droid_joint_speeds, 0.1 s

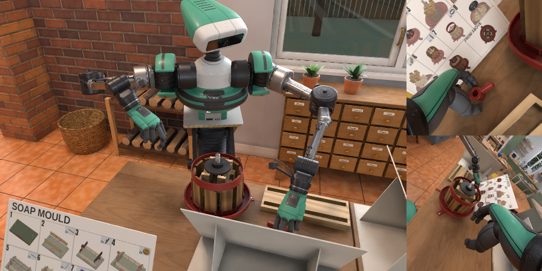R joints 97 79 -72 117 111 -70 -22, 437 -228 1051, 1 0 -100, 50 87 0, 48, tips 15 15 124, 24 78 125, 6 78 126, -10 41 66, -21 39 60. L joints 89 45 -99 76 90 -37 -5, 633 195 824, 0 1 -100, -82 58 0, 46, tips 15 -16 124, 24 -77 125, 6 -78 125, -10 -40 66, -21 -39 60. Torso joints 232. Base. Camera 1321 -72 1598, -86 2 -51, 3 100 -2

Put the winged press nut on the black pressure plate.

[0.00, 0.00, 0.00, 0.00, 0.00, 0.00, 0.00, 0.50, 0.000, 0.000, 0.000, 0.000, 0.000, 0.000, 0.000, 0.000, 0.000, 0.000, 0.000, 0.000, 0.000, 0.000, 0.000, 0.00, 0.00, 0.00, 0.00, 0.00, 0.00, 0.00, 0.59, 0.000, -0.055, -0.001, 0.000, 0.059, -0.001, 0.000, 0.052, -0.001, 0.000, 0.000, 0.000, 0.000, 0.000, 0.000, 0.000, 0.000, 0.000, 0.00]
